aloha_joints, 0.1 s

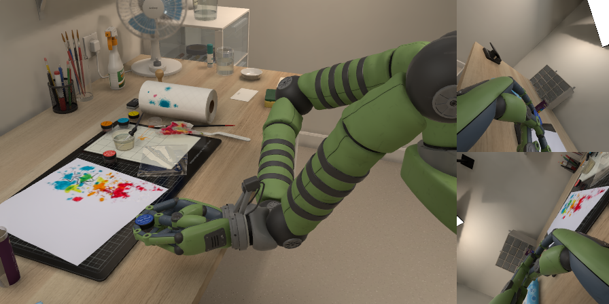R joints 73 93 51 116 -45 -75 24, 673 -317 107, 93 35 12, 36 -93 -3, 16, tips 16 20 148, 15 65 144, 6 37 68. L joints -43 86 -4 83 28 -68 61, 670 -322 123, 56 -81 -15, -83 -56 -6, 17, tips 16 -20 147, 14 -68 145, 7 -37 66. Torso joints 474. Camera 821 330 646, -37 -78 -50, -90 43 1
[-0.749, 1.494, -0.071, 1.457, 0.482, -1.190, 1.068, 0.15, 0.016, -0.020, 0.147, 0.014, -0.068, 0.145, 0.007, -0.037, 0.066, 1.277, 1.628, 0.896, 2.027, -0.790, -1.304, 0.415, 0.13, 0.016, 0.020, 0.148, 0.015, 0.065, 0.144, 0.006, 0.037, 0.068, 0.474]

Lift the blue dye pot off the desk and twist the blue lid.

[-0.789, 1.539, -0.025, 1.379, 0.696, -1.269, 0.944, 0.03, 0.015, -0.033, 0.147, 0.017, -0.049, 0.139, 0.007, -0.036, 0.066, 1.275, 1.631, 0.897, 2.028, -0.788, -1.313, 0.409, 0.00, 0.015, 0.032, 0.148, 0.016, 0.048, 0.139, 0.007, 0.037, 0.067, 0.474]
